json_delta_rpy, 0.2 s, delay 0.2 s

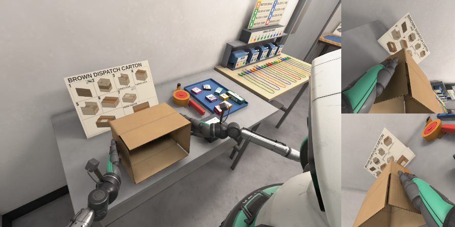R 470 -102 160, 21 97 -9, 89 -23 -40, 31, tips 55 104 75, 27 144 96, 4 155 99, -18 145 97, -40 122 85. L 476 88 164, 21 -97 -9, -90 -23 38, 31, tips 55 -104 74, 26 -144 97, 4 -155 100, -18 -145 97, -39 -123 85. Base. Camera 103 228 692, 59 -46 -66, -56 -82 7

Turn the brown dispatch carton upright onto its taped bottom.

{"right": {"position": {"x": 3.1, "y": -2.7, "z": 7.3}, "rotation": {"roll": -0.5, "pitch": 3.8, "yaw": -0.3}, "grip": 0.28, "middle": {"middle_x": 0.0, "middle_y": 1.6, "middle_z": -1.4}, "ring": {"ring_x": 0.3, "ring_y": -0.3, "ring_z": 1.2}}, "left": {"position": {"x": 2.3, "y": -3.5, "z": 8.3}, "rotation": {"roll": 0.1, "pitch": 4.3, "yaw": -0.1}, "grip": 0.15, "index": {"index_x": 0.0, "index_y": 0.3, "index_z": 0.0}, "middle": {"middle_x": 0.2, "middle_y": 0.1, "middle_z": 1.0}}}
